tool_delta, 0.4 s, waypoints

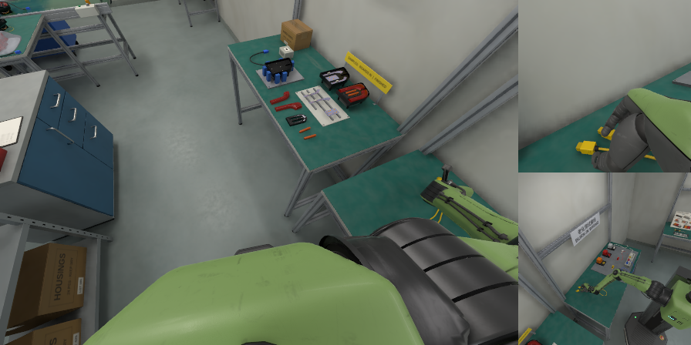R 733 619 293, 37 69 62, 90 -10 -43, 14, tips 15 26 124, 15 68 125, 7 43 74, -10 40 66. Base. Camera 656, 0 87 49, 100 0 0

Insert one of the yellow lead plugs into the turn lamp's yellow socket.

R530512536499499500493t500506499i500493499m500500499r500500499 B500500501
